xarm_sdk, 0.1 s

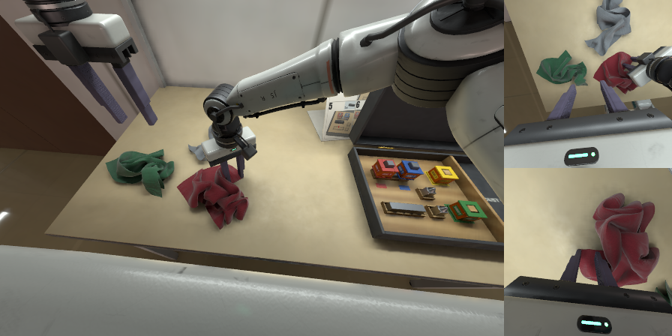R 428 92 814, 0 0 -100, -56 83 0, 33. L 419 291 1036, 0 0 -100, 0 -100 0, 60. Base. Head 6 54. Camera 142 7 1269, 58 6 -81, 10 -100 0
right.set_servo_cartesian([428.2, 92.4, 813.6, 179.9, 0.1, -145.8])
right.set_gripper_position(219)
left.set_servo_cartesian([419.0, 290.5, 1035.6, 179.9, 0.2, 0.0])
left.set_gripper_position(400)
base.move(0.0, 0.0, 0.0)
head.move(5.7, 54.4)

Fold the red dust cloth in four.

right.set_servo_cartesian([428.0, 92.2, 811.6, 180.0, 0.0, -145.7])
right.set_gripper_position(173)
left.set_servo_cartesian([419.3, 290.6, 1035.4, 179.9, 0.3, 0.0])
head.move(5.8, 54.4)
